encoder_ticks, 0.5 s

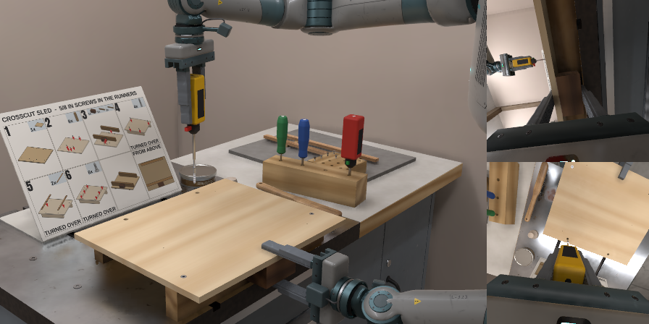R joints 76 38 -72 83 -101 99 -119, 683 -281 259, -3 0 -100, 31 95 -1, 42. L joints -24 -7 -12 98 -70 24 146, 464 -28 42, 85 -53 0, 0 0 -100, 60. Torso joints 908. Base. Camera 310 1064 624, 18 -93 -32, -98 -19 1
2914,2485,1234,2994,900,3177,689,42,1779,1963,1908,3168,1250,2325,3706,60,908,0,0,2048

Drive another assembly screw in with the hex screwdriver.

2904,2486,1231,2993,893,3162,686,32,1780,1966,1907,3169,1250,2324,3709,20,908,0,0,2048
